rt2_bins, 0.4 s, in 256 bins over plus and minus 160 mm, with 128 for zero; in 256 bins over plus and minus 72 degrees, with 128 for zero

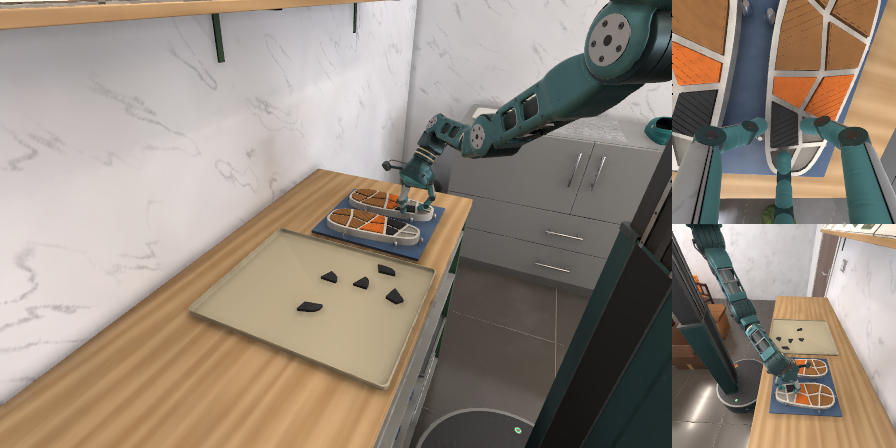R 303 -483 52, 8 -17 -98, -61 -79 9, 45, tips 0 -31 152, 27 15 153, -27 15 152. Base. Camera 416 602 622, 9 -85 -51, -99 -11 1

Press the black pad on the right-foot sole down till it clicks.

0 125 119 140 122 137 127 177 128 128 128 128 128 128 128 128 128 128 128 128
